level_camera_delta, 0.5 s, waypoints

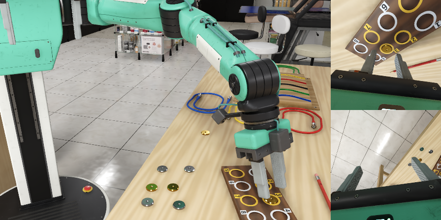R -231 112 630, 0 100 0, 91 0 41, 110. L 203 380 510, 20 94 -26, 80 0 61, 42. Camera 423, 0 40 92, 100 0 0

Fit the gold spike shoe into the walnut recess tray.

R500500501500500500500 L480434527500500500500
